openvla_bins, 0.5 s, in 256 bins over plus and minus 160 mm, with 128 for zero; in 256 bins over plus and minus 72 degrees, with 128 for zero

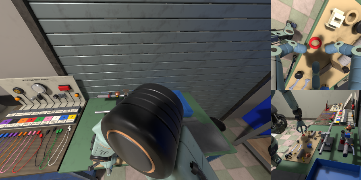R -143 431 556, 0 71 70, -5 -70 71, 44, tips 0 -30 133, 25 15 132, -26 15 132. Base. Camera 740, 0 -77 -64

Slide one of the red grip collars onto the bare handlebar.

126 152 149 128 143 139 78 128 128 128 128 128 128 128 128 128 128 128 128
